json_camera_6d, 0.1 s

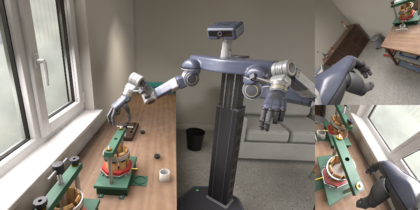R -199 85 1157, 1 95 30, -84 17 -51, 79, tips 15 -1 124, 24 90 125, 6 95 125, -9 41 66, -21 39 59. L 419 81 829, -1 95 31, 56 -25 79, 16, tips 15 -31 125, 24 -63 125, 6 -63 125, -10 -41 66, -21 -39 60. Base. Camera 735, 1 -95 -31
{"right": {"position": [-0.199, 0.085, 1.157], "rotation": [0.537, 0.250, -0.805, -0.843, 0.171, -0.510], "gripper": 0.079, "thumb": [0.015, -0.001, 0.124], "index": [0.024, 0.090, 0.125], "middle": [0.006, 0.095, 0.125], "ring": [-0.009, 0.041, 0.066], "little": [-0.021, 0.039, 0.059]}, "left": {"position": [0.419, 0.081, 0.829], "rotation": [-0.827, -0.182, 0.533, 0.563, -0.250, 0.788], "gripper": 0.016, "thumb": [0.015, -0.031, 0.125], "index": [0.024, -0.063, 0.125], "middle": [0.006, -0.063, 0.125], "ring": [-0.010, -0.041, 0.066], "little": [-0.021, -0.039, 0.060]}, "base": [0.000, 0.000, 0.000]}

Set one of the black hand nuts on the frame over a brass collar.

{"right": {"position": [-0.180, 0.071, 1.152], "rotation": [0.545, 0.249, -0.801, -0.838, 0.174, -0.517], "gripper": 0.058, "thumb": [0.015, 0.010, 0.124], "index": [0.024, 0.082, 0.125], "middle": [0.006, 0.082, 0.126], "ring": [-0.009, 0.040, 0.066], "little": [-0.021, 0.039, 0.059]}, "left": {"position": [0.419, 0.081, 0.829], "rotation": [-0.826, -0.183, 0.533, 0.563, -0.250, 0.788], "gripper": 0.017, "thumb": [0.015, -0.032, 0.125], "index": [0.024, -0.063, 0.125], "middle": [0.006, -0.063, 0.125], "ring": [-0.010, -0.041, 0.066], "little": [-0.021, -0.039, 0.059]}, "base": [0.000, 0.000, 0.000]}
